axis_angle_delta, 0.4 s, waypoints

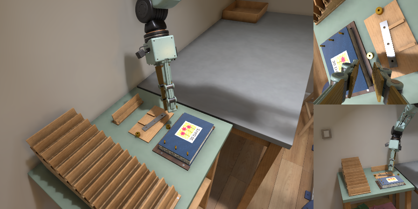R 887 38 87, -32 38 -87, 64 -59 -49, 31. Base. Camera 664 544 574, 36 -66 -66, -90 -42 -7

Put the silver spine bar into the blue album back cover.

position: 4.2 3.1 -0.2; rotation: -0.50 -0.63 0.60 29.6
base: 0.0 0.0 0.0
